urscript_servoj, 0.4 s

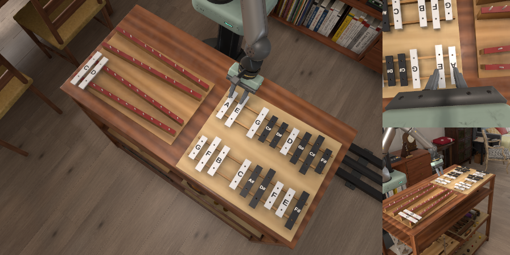R joints -36 26 12 112 -37 33 75, 442 341 947, 35 1 -94, 3 -100 0, 35. Torso joints 522. Base. Camera 900 503 1942, -26 -21 -94, -59 81 -2
servoj([-0.6364, 0.4587, 0.2055, 1.9544, -0.6511, 0.5747, 1.3026])
rq_move(174)
set_torso([0.522])
set_base([0.000, 0.000, 0.0000])

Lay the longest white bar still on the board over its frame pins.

servoj([-0.6851, 0.5128, 0.1886, 1.9183, -0.6750, 0.5670, 1.3544])
